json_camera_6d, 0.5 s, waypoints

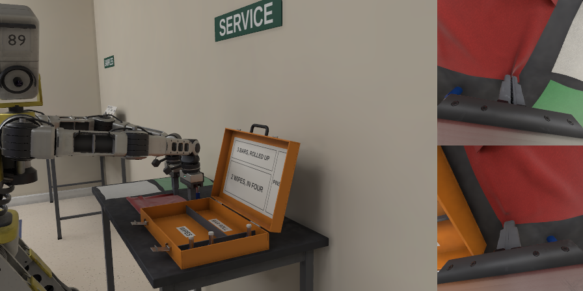R -96 213 1474, 3 99 15, -43 -12 89, 0. L -175 189 1643, 3 99 16, -44 -13 89, 2. Base. Camera 450, -3 -99 -16
{"right": {"position": [-0.096, 0.213, 1.474], "rotation": [-0.900, 0.096, -0.425, -0.434, -0.125, 0.892], "gripper": 0.000}, "left": {"position": [-0.175, 0.189, 1.643], "rotation": [-0.899, 0.097, -0.427, -0.437, -0.127, 0.890], "gripper": 0.002}, "base": [0.000, 0.000, 0.000]}

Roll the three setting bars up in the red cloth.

{"right": {"position": [-0.100, 0.210, 1.475], "rotation": [-0.900, 0.093, -0.426, -0.435, -0.128, 0.891], "gripper": 0.034}, "left": {"position": [-0.176, 0.194, 1.643], "rotation": [-0.899, 0.093, -0.428, -0.437, -0.124, 0.891], "gripper": 0.004}, "base": [0.000, 0.000, 0.000]}
